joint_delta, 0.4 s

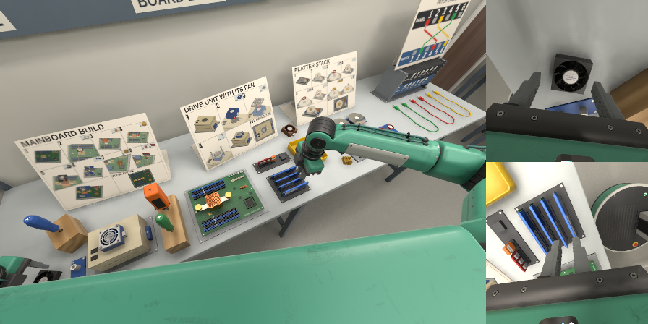R joints 57 58 -76 120 68 -86 -33, 467 -268 1001, 1 0 -100, -100 -5 -1, 18. L joints 80 106 -126 109 -106 47 -90, 244 622 901, 0 1 -100, 99 -16 0, 78. Torso joints 803. Base. Camera 126 -8 1584, 58 -8 -81, -13 -99 0

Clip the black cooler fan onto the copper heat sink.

L498491495496499496507500 B500500500
